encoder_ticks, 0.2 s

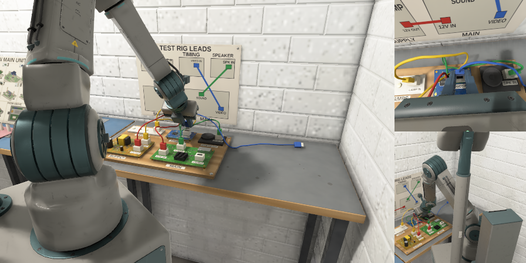R joints -64 34 -40 131 -44 -27 -128, 507 260 868, 54 34 -77, 53 -85 0, 18. Torso joints 480. Base. Camera -9 -413 1204, 59 70 -40, 76 -65 -1
1324,2435,1591,3534,1550,1738,591,18,480,0,0,2048

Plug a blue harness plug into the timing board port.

1324,2437,1594,3527,1550,1743,595,0,480,0,0,2048
